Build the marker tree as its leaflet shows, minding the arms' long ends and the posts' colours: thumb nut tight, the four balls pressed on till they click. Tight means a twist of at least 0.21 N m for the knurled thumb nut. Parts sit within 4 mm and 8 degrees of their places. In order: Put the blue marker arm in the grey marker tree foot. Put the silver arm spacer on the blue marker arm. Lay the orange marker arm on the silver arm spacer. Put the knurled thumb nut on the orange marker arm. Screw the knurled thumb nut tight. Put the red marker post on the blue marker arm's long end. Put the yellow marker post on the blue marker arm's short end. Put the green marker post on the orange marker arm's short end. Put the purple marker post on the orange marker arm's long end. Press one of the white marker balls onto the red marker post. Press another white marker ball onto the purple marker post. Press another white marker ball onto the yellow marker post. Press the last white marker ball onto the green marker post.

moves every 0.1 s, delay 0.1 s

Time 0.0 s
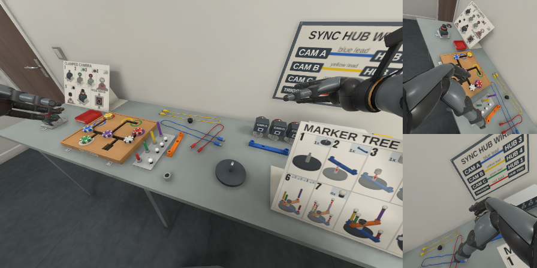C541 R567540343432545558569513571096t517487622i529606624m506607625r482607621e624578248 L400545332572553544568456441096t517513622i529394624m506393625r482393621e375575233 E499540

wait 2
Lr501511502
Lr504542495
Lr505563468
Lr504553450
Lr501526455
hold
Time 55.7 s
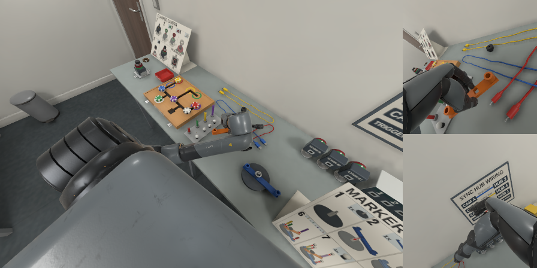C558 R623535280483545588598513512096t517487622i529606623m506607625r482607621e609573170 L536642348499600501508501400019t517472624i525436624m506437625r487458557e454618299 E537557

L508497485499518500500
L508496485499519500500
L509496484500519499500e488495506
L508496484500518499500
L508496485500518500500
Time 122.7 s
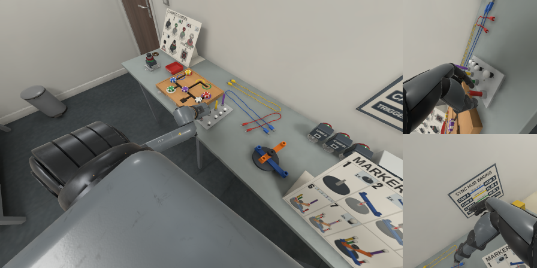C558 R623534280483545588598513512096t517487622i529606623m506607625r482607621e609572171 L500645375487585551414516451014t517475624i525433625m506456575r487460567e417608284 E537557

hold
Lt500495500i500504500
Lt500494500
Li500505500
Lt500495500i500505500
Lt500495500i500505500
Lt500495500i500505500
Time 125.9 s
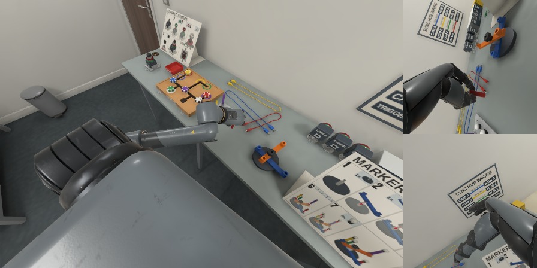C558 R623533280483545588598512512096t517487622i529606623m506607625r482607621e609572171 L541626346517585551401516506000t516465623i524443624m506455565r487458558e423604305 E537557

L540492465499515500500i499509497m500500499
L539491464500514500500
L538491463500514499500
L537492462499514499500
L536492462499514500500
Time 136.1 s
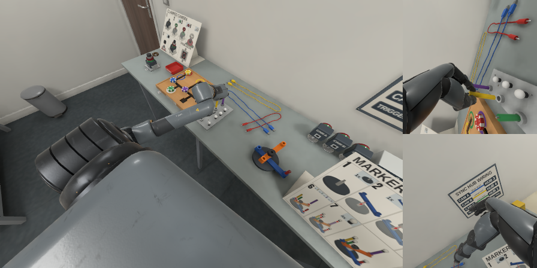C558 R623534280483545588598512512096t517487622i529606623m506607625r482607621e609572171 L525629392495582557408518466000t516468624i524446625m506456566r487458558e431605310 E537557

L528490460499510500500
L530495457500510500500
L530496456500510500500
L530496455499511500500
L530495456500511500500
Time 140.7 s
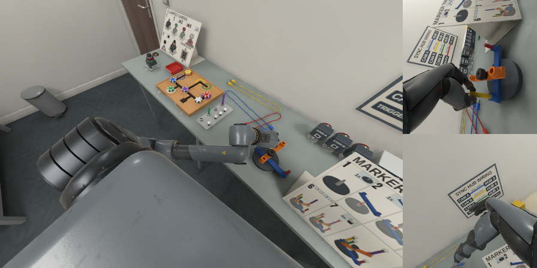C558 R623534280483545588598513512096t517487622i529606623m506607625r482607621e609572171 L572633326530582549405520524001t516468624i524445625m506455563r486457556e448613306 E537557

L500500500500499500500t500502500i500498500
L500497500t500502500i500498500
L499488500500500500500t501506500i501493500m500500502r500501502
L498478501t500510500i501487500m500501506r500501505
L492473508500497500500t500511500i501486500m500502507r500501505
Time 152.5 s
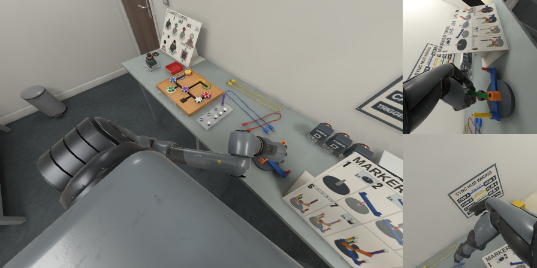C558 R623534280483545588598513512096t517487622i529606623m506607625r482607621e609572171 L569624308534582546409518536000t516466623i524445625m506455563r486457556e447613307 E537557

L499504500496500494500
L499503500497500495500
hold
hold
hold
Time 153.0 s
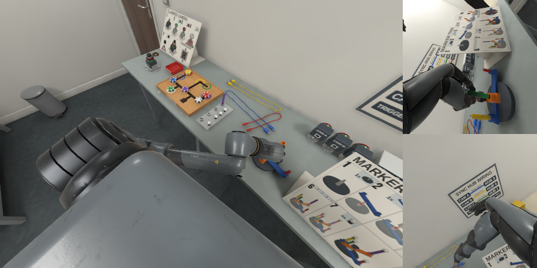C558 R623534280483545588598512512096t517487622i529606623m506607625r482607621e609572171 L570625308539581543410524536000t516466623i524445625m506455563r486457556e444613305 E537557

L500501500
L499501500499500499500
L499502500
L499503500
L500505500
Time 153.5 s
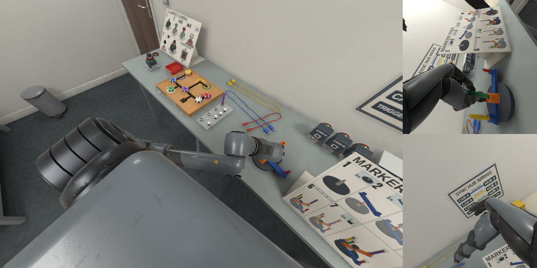C558 R623534280483545588598512512096t517487622i529606623m506607625r482607621e609572171 L569626308540581542410525535000t516466623i524445625m506455563r486457556e444613304 E537557

L500505500
L500505500
L500505500
L500506500
L500505500
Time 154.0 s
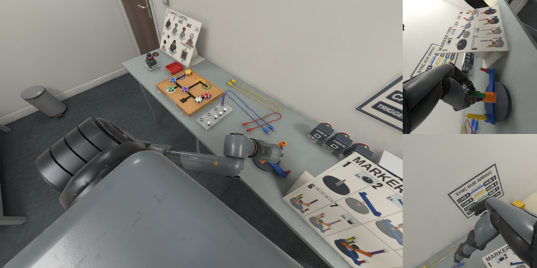C558 R623534280483545588598513512096t517487622i529606623m506607625r482607621e609572171 L569629308540582542410525535000t516466623i524445625m506455563r486457556e443614303 E537557

L500504500
hold
hold
Lt503493498i499508497
Lt501498499i500503499
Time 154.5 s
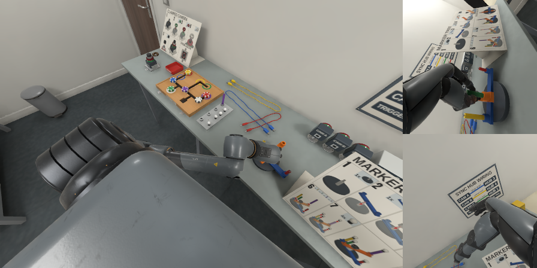C558 R623534280483545588598512512096t517487622i529606623m506607625r482607621e609572171 L570630308540581542410525535000t516466623i524445625m506455563r486457556e443614303 E537557

L500500500500499500500t500501500i500499500
Lt500501500i500498500
L500500500500499500500t500501500i500498500
L500498500t500502500i500498500
L500488500t501506500i501493500m500500502r500501502
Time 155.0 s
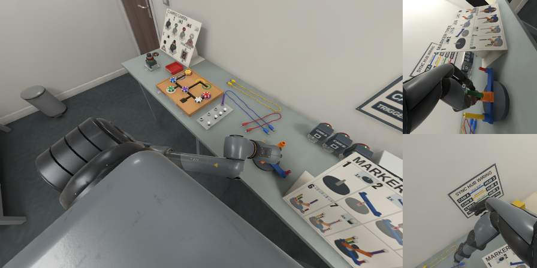C558 R623534280483545588598513512096t517487622i529606623m506607625r482607621e609572171 L569630308539582543410525534003t515468623i524442625m506455563r486457556e443614302 E537557

L500478502500501500500t501511500i501487500m500501506r500501505
L497472509500498500500i501488500m500502507r500503506
L494472519500493501500i501492500m500501507r500502506
L489483533500490501500m500500506r500501505
L485494544501490501500r500500504
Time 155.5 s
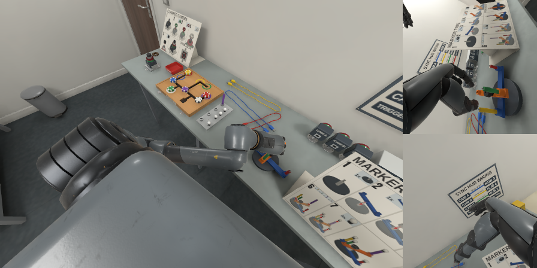C558 R623534280483545588598513512096t517487622i529606623m506607625r482607621e609572171 L567618314536582545407525529019t516479623i526429625m506457571r487460563e445613306 E537557

L482500548501491501500t500501501
L482500550501490501500
L482501550500490501500
L483501548500490501500
L483500549501490501500
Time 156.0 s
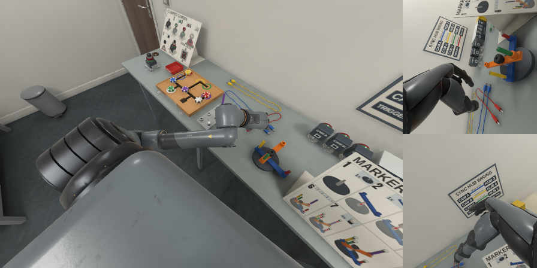C558 R623534280483545588598513512096t517487622i529606623m506607625r482607621e609572171 L557618343525582551403523510021t516480624i526428625m506456574r487460566e437608311 E537557

L483501549501490501500
L483501549501490501500
L482500549501490501500
L483500549501490501500
L483500549501490501500
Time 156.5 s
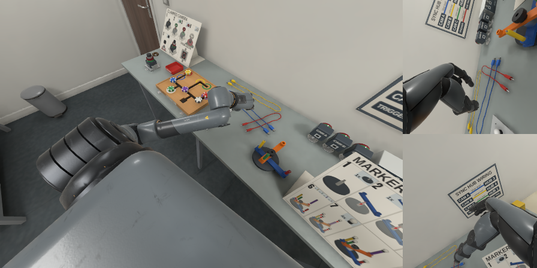C558 R623534280483545588598513512096t517487622i529606623m506607625r482607621e609572171 L548619367514582555402521494021t516480624i526428625m506456574r487460566e435604314 E537557

L483500549501491501500
L482500550501490501500
L483500549501490501500
L483502547501490501500
L486507541501491501500
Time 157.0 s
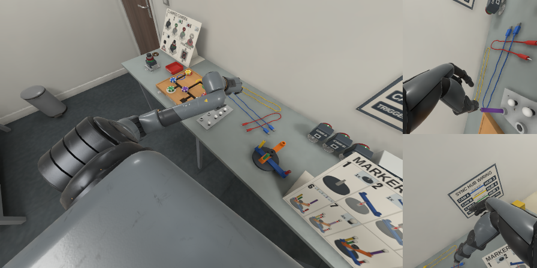C558 R623534280483545588598512512096t517487622i529606623m506607625r482607621e609572171 L538619394502582558405519476021t516480624i526428625m506456574r487460566e437601319 E537557

L489515531501491501500
L494519518501493501500
L499520505
L501513499500499500500
hold
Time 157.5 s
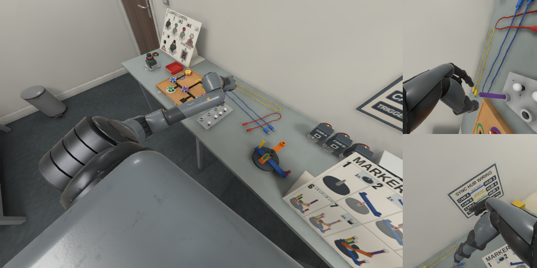C558 R623534280483545588598513512096t517487622i529606623m506607625r482607621e609572171 L534628405494581558408518466021t516480624i526428625m506456574r487460566e442602320 E537557

hold
hold
L499508500t501496500i500502500
L499516500t501494500i500504500
L499517500
L500512499501500500500t500495500i500504500
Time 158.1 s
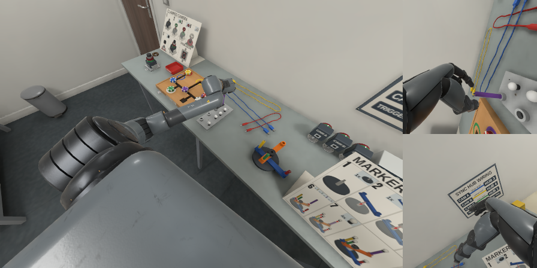C558 R623534280483545588598513512096t517487622i529606623m506607625r482607621e609572171 L534632405494581558408518465015t517476624i526431625m506456574r487460566e443604318 E537557

L500507500t500495500i500504500
L500502500i500504500
Lt500495500i500504500
Lt500495500i500504500
Lt500495500i500504500
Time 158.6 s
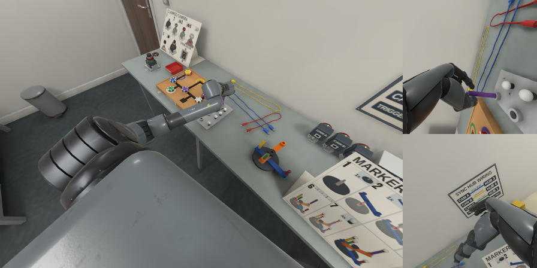C558 R623534280483545588598513512096t517487622i529606623m506607625r482607621e609572171 L534635405494581558408518465007t517470624i525436625m506456574r487460566e443605317 E537557

Lt500495500i500504500
Lt500495500i500504500
Lt500495500i500505500
Lt500497499i500502499
Lt501494497i500506497m500500499r500500499
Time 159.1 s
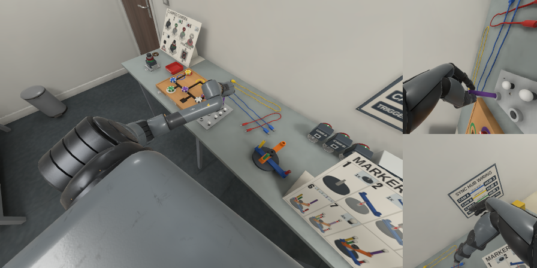C558 R623534280483545588598513512096t517487622i529606623m506607625r482607621e609572171 L534635405494581558408518465000t517464624i525440626m506456574r487460566e443605317 E537557

Lt501490496i499510496m500500497r500500497
hold
Lm500500497r500500497
Lt502491497m500500497r500500497
L500498500m500500497
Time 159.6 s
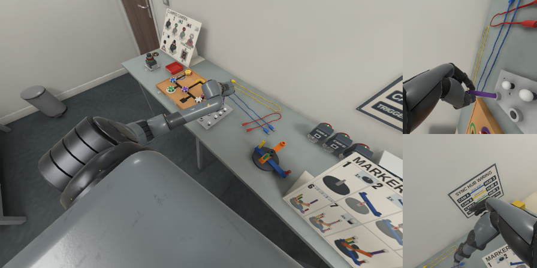C558 R623534280483545588598513512096t517487622i529606623m506607625r482607621e609572171 L534635405494581558408518465000t516463623i525442624m506456571r487460563e443605317 E537557

L500489500m500500497r500500497
L501478499
L506471492500503500500m500500497r500500497
L512471484500507500500
L521479473500509501500
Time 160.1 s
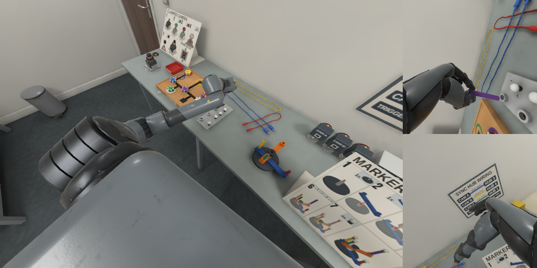C558 R623534280483545588598513512096t517487622i529606623m506607625r482607621e609572171 L536625403496581559407519468000t516463623i525441625m506456567r487460559e441601320 E537557

L528488465499509500500m500499498r500499499
L531492461499509500500
L531493460500509500500
L532492460500509500500t503491498m500499499r500499499
L531492461500508500500
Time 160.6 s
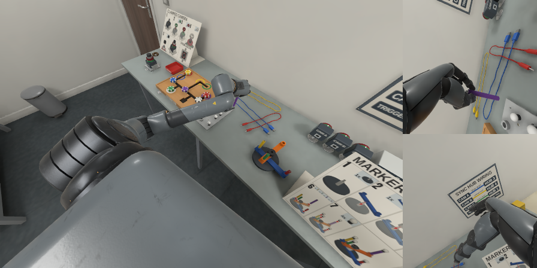C558 R623534280483545588598513512096t517487622i529606623m506607625r482607621e609572171 L550619385505581559403518483000t516463623i525441625m506455564r487459558e444602320 E537557

L531492461500508500500
L531492461500509500500
L532492461499510500500
L532492461499509500500
L531493460500509500500
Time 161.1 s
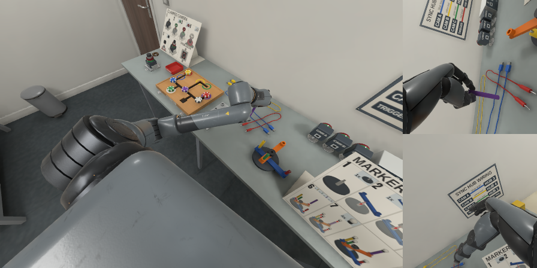C558 R623534280483545588598513512096t517487622i529606623m506607625r482607621e609572171 L569614362515581556402518501000t516463624i525441625m506455564r487458557e456605321 E537557

L531493460500509499500
L531492461500509499500
L532492461500509500500
L531492461500509500500
L530493462500509500500
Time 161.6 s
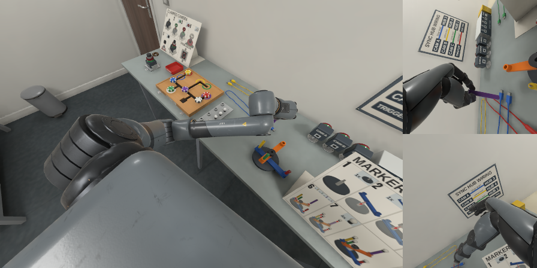C558 R623534280483545588598512512096t517487622i529606623m506607625r482607621e609572171 L587610341525581553403518517000t516463624i525441625m506455564r487458557e470605320 E537557

L527499466500509500500
L522507472499508500500
L512514485499506499500
L503518496500504499500
L499513500
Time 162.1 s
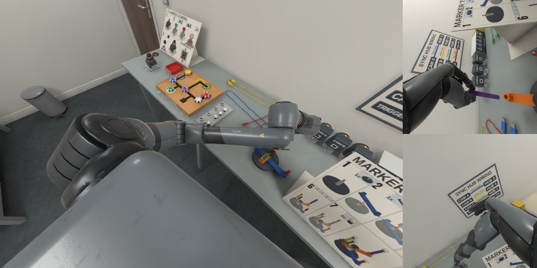C558 R623534280483545588598513512096t517487622i529606623m506607625r482607621e609572171 L598612327531581550406518529000t516463624i525441625m506455564r487458557e476605318 E537557

hold
L499500500
L500500500
L500501500t504491497r500499500
L498503501498500497500
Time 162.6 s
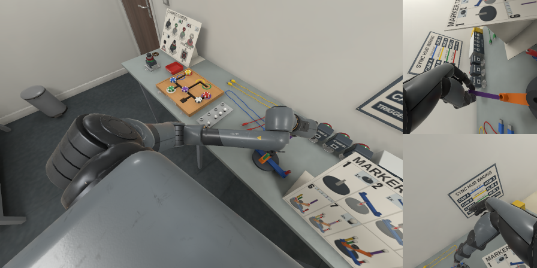C558 R623534280483545588598513512096t517487622i529606623m506607625r482607621e609572171 L598616327532581549407519531000t516463624i525441625m506455564r487458557e475605318 E537557

L495506501497500495500
L496504501498500496500
L498501500
hold
hold
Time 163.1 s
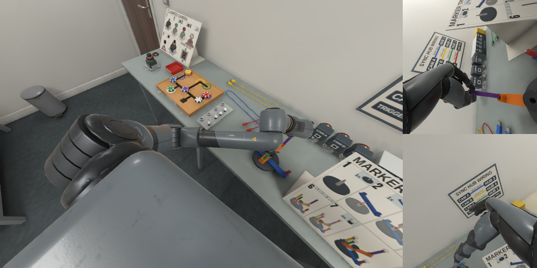C558 R623534280483545588598512512096t517487622i529606623m506607625r482607621e609572171 L597617327537580547408525530000t518464623i525441625m506455564r486457557e472607316 E537557

L500500501
L499499502
hold
hold
hold
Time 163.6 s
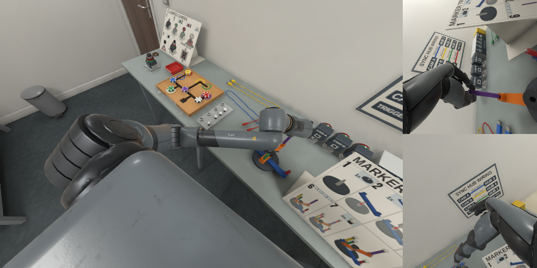C558 R623534280483545588598513512096t517487622i529606623m506607625r482607621e609572171 L596617327537580547408524530000t518464623i525441625m506455564r486457557e472607316 E537557

hold
L500500500501500500500
L500501500
L500503499
L500504499
L500504500
L499505500
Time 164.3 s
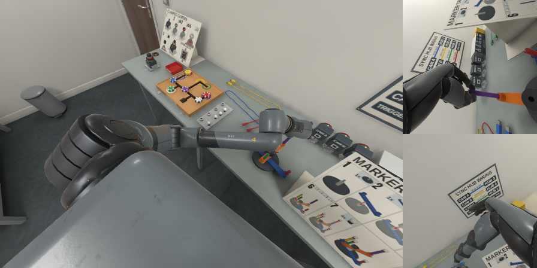C558 R623534280483545588598513512096t517487622i529606623m506607625r482607621e609572171 L597618327537580548408524530000t518464623i525441625m506455564r486457557e472607316 E537557

L499506500t501491497
L500506500
L500505500
L500505500
hold
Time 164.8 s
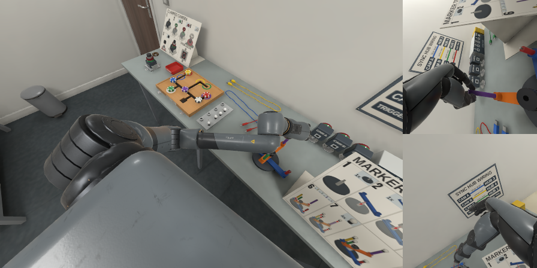C558 R623534280483545588598513512096t517487622i529606623m506607625r482607621e609572171 L596621327537580548408524530000t517463623i525441625m506455564r486457557e471608315 E537557

hold
hold
Lt501496499i499505499
Lt500499500i500501500
L500500500500499500500t500501500i500499500
Lt500502500i500498500
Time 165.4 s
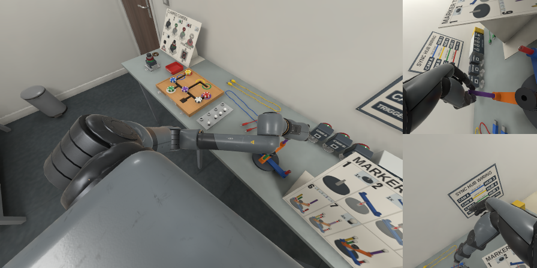C558 R623534280483545588598513512096t517487622i529606623m506607625r482607621e609572171 L597622327536580548408524530001t516465624i525440625m506455564r486457557e471609315 E537557

L500500500500499500500t500502500i500498500
L500497500t500503500i500497500
L500487500t501509500i501492500m500501504r500501504
L498478501500501500500t500515500i501487500m500502507r500501505
L489476505500498501500m500502507r500501505
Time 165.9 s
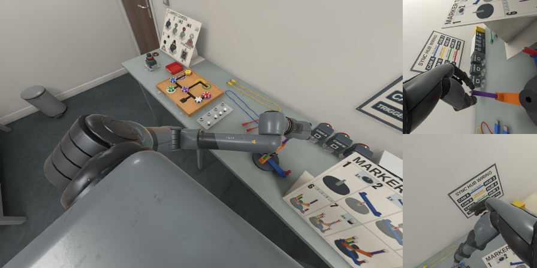C558 R623534280483545588598513512096t517487622i529606623m506607625r482607621e609572171 L596617327536580548408524530012t517473624i525432625m506456567r487458560e472607316 E537557

L478480510499493502500t500509500m500500507r500501505
L466493516499491502500r500501505
L457508520499491502500r500501504
L453514522499491502500m500500502
L453515522499491502500
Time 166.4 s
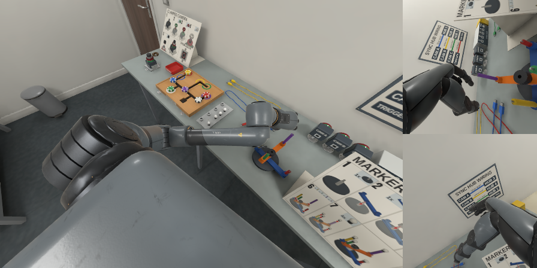C558 R623534280483545588598513512096t517487622i529606623m506607625r482607621e609572171 L580615335527582551404522517024t517482624i526425625m506456574r487460566e462608316 E537557

L453516522499490502500
L453516522499490502500
L454516521499491502500
L454515521499491502500
L453515522499491502500
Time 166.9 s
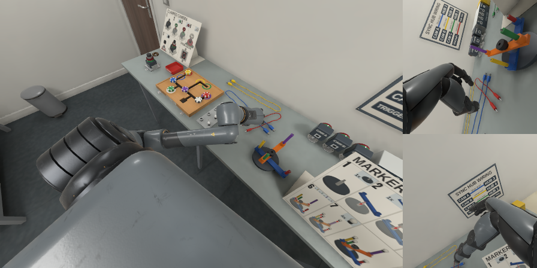C558 R623534280483545588598513512096t517487622i529606623m506607625r482607621e609572171 L554623347516583553402519500024t517482624i526425625m506456575r487460566e440609310 E537557

L453515522499491502500
L453516522499491502500
L454515522500491502500
L453515522500490502500
L455516522499490502500
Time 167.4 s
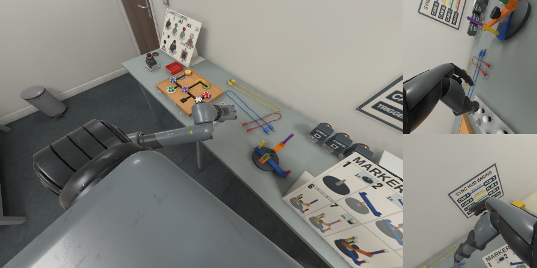C558 R623534280483545588598513512096t517487622i529606623m506607625r482607621e609572171 L528631359505584553403516483024t517482624i526425625m506456575r487460566e421604302 E537557

L460520519499491502500
L468524515499492502500
L482525509500494502500
L495523503500496501500
L500514500
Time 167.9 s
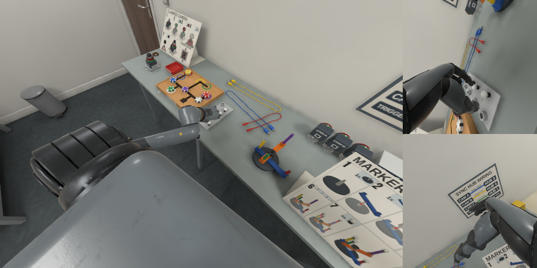C558 R623534280483545588598512512096t517487622i529606623m506607625r482607621e609572171 L511643367495585552406513469024t517482624i526425625m506456575r487460566e413602293 E537557

L501505499
hold
hold
L500505499t500497500i500503500
L500511499t500495500i499505500
